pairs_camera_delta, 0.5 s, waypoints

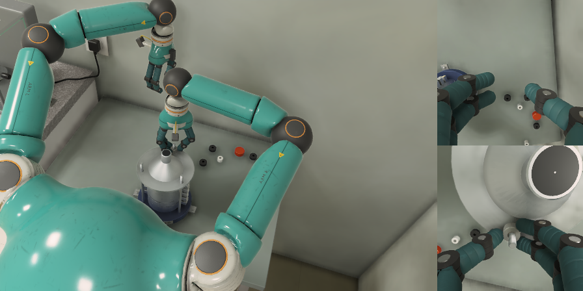R -126 4 1070, -12 66 74, -99 -1 -15, 12, tips 0 -16 146, 12 14 147, -12 12 147. L -172 -190 1130, -12 66 74, 50 -60 62, 32, tips 0 25 146, 12 -25 146, -12 -24 147. Base. Camera 999, 12 -66 -74

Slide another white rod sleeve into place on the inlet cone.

R: position x=+20 y=-27 z=-41 grip=+18 thumb thumb_x=+0 thumb_y=-9 thumb_z=+0 index index_x=+0 index_y=+9 index_z=+0 middle middle_x=+0 middle_y=+11 middle_z=+0 | L: position x=+34 y=+36 z=+24 rotation rx=+0.2 ry=-0.9 rz=-1.0 grip=-3 thumb thumb_x=+0 thumb_y=-1 thumb_z=+0 index index_x=+0 index_y=+2 index_z=+0 middle middle_x=+0 middle_y=+1 middle_z=+0
